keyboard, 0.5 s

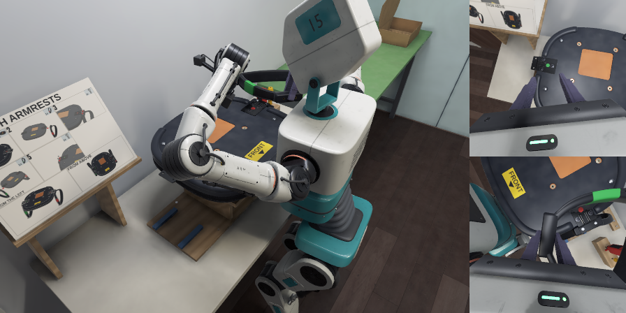R 190 658 1103, -27 94 -20, -29 12 95, 36. L -121 584 804, -43 89 14, 31 0 95, 61. Base. Camera 1057, -2 66 75, 100 3 0

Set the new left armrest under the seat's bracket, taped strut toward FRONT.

R> a64 f7 s97 i5 q17 l1 x36
